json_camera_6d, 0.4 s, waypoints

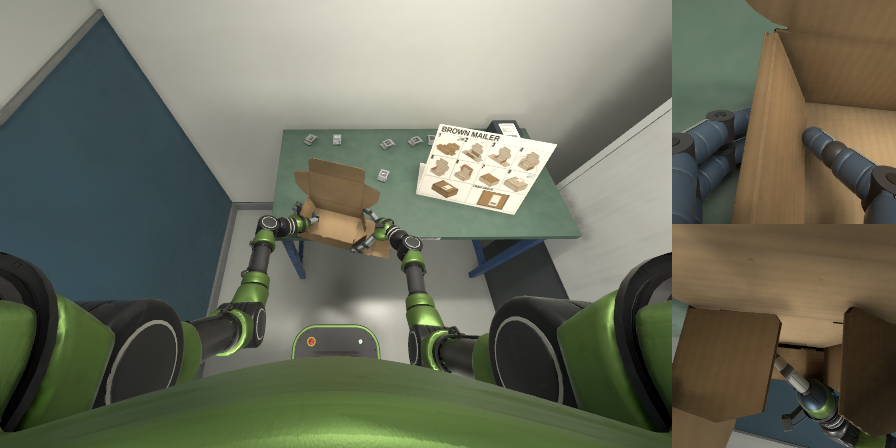R 84 19 980, -82 -1 57, -21 94 -28, 126, tips 0 -90 136, 12 89 137, -12 92 135. L -116 -46 1027, 23 -36 90, 96 23 -15, 29, tips 0 22 145, 12 -25 147, -12 -25 147. Base. Head 0 62. Camera 912, 0 -47 -88
{"right": {"position": [0.084, 0.019, 0.980], "rotation": [0.533, 0.354, 0.768, -0.211, 0.935, -0.284], "gripper": 0.126, "thumb": [0.000, -0.090, 0.136], "index": [0.012, 0.089, 0.137], "middle": [-0.012, 0.092, 0.135]}, "left": {"position": [-0.116, -0.046, 1.027], "rotation": [0.157, -0.902, -0.402, 0.960, 0.235, -0.152], "gripper": 0.029, "thumb": [0.000, 0.022, 0.145], "index": [0.012, -0.025, 0.147], "middle": [-0.012, -0.025, 0.147]}, "base": [0.000, 0.000, 0.000], "head": [0.000, 1.082]}

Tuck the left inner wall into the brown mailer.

{"right": {"position": [0.081, 0.018, 0.979], "rotation": [0.540, 0.342, 0.769, -0.200, 0.940, -0.277], "gripper": 0.126, "thumb": [0.000, -0.088, 0.137], "index": [0.012, 0.087, 0.138], "middle": [-0.012, 0.089, 0.136]}, "left": {"position": [-0.117, -0.054, 1.021], "rotation": [0.152, -0.897, -0.414, 0.950, 0.248, -0.189], "gripper": 0.013, "thumb": [0.000, 0.018, 0.144], "index": [0.012, -0.019, 0.145], "middle": [-0.012, -0.020, 0.146]}, "base": [0.000, 0.000, 0.000], "head": [0.000, 1.082]}
